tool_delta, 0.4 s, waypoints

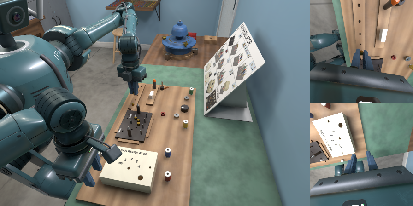R -158 406 219, 0 100 0, -20 0 -98, 30. L -103 473 636, 0 100 -2, 90 -1 -44, 10. Base. Camera 548, -2 65 76, 100 3 0

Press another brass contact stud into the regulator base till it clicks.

R500500500 L432543475501499500490 B500500500
